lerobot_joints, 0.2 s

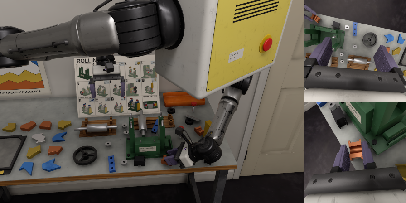R joints 16 16 -118 91 -53 -72 -77, 130 36 44, 70 45 -55, 54 -84 0, 29. L joints 74 41 -103 122 89 -94 53, 316 186 310, -40 24 -88, 50 87 0, 94. Torso joints 703. Base. Camera -422 521 830, 66 -48 -57, -59 -81 -1
{"right_j1.pos": 15.8, "right_j2.pos": 16.2, "right_j3.pos": -117.7, "right_j4.pos": 90.8, "right_j5.pos": -53.1, "right_j6.pos": -71.8, "right_j7.pos": -76.7, "right_grip.pos": 30, "left_j1.pos": 73.8, "left_j2.pos": 40.7, "left_j3.pos": -103.1, "left_j4.pos": 121.5, "left_j5.pos": 89.1, "left_j6.pos": -93.6, "left_j7.pos": 53.0, "left_grip.pos": 100, "t1.pos": 702.6, "forward.pos": 0.0, "left.pos": 0.0, "turn_left.pos": 0.0}

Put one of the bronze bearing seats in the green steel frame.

{"right_j1.pos": 17.0, "right_j2.pos": 18.1, "right_j3.pos": -117.6, "right_j4.pos": 99.0, "right_j5.pos": -51.6, "right_j6.pos": -75.1, "right_j7.pos": -81.9, "right_grip.pos": 0, "left_j1.pos": 73.8, "left_j2.pos": 40.7, "left_j3.pos": -103.1, "left_j4.pos": 121.5, "left_j5.pos": 89.1, "left_j6.pos": -93.6, "left_j7.pos": 53.0, "left_grip.pos": 100, "t1.pos": 702.5, "forward.pos": 0.0, "left.pos": -0.2, "turn_left.pos": 0.0}
